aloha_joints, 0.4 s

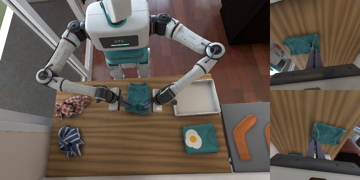R joints 88 31 -95 107 -90 61 -11, 433 5 951, 5 41 -91, -100 7 -3, 7. L joints 98 50 -107 106 -73 59 -43, 448 129 953, 1 -41 -91, 100 -5 3, 4. Torso joints 401. Base. Camera 635 114 1899, -30 -6 -95, 3 100 -7
[1.710, 0.867, -1.865, 1.855, -1.272, 1.027, -0.748, 0.03, 1.542, 0.542, -1.661, 1.859, -1.570, 1.058, -0.199, 0.06, 0.401, 0.000, 0.000, 0.000]

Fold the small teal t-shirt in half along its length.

[1.684, 0.963, -1.917, 2.051, -1.463, 0.911, -0.682, 0.02, 1.509, 0.567, -1.727, 2.016, -1.788, 0.995, -0.077, 0.06, 0.403, 0.000, 0.000, 0.000]
